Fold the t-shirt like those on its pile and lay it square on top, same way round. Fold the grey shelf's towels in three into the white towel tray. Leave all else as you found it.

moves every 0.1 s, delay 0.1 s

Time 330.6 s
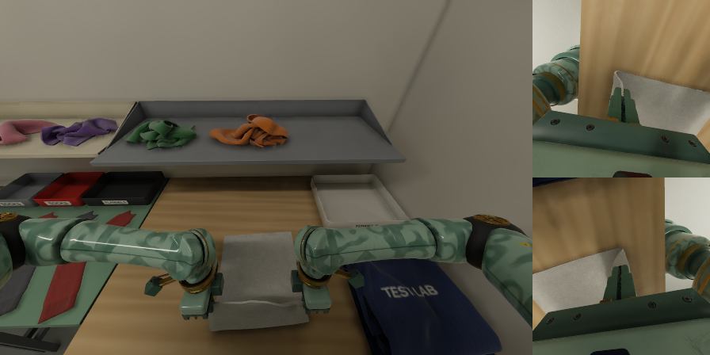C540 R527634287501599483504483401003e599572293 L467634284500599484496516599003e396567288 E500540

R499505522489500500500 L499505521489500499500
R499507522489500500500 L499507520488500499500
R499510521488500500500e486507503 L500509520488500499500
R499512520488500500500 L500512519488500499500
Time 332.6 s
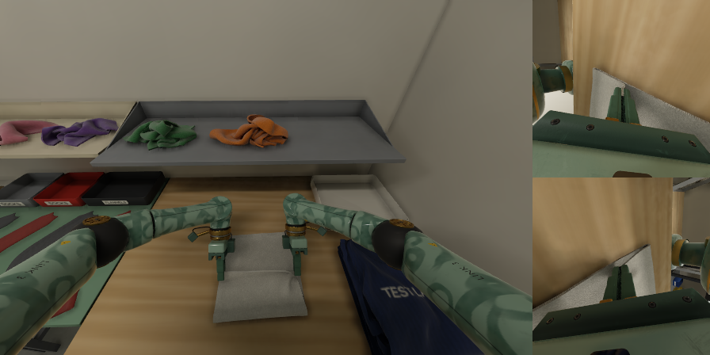C540 R527655313503575434504434425003e568582298 L465655307503575434497566575003e421579296 E500540

R502500501499500499500 L499500500499500500500
hold
hold
R501500500500500500515 L500500500500500500515
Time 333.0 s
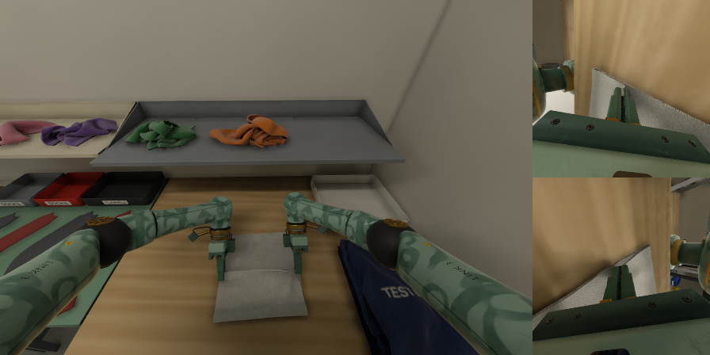C540 R528655313503574433503433426003e565582298 L465655307503574433497567574003e423579296 E500540

hold
hold
hold
hold
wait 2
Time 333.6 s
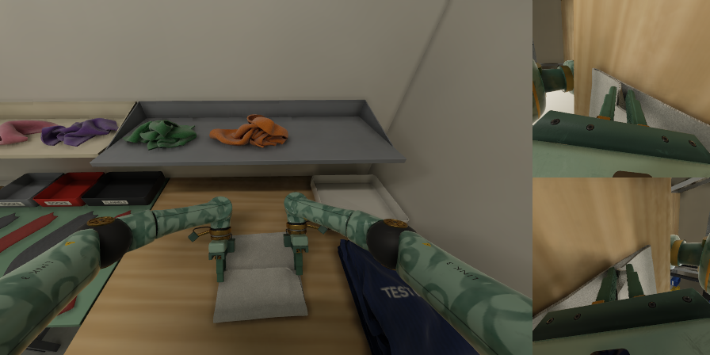C540 R528655313503574433503433426018e565582298 L465655307503574433497567574018e423579296 E500540

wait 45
R499498504502500500500 L499498504502500500500
R499496509504500500500 L499496509504500500500
R499494512505500500500 L499495512505500500500
R499494512505500500500 L499495512505500500500
R498495511505500500500 L500494512504500500500
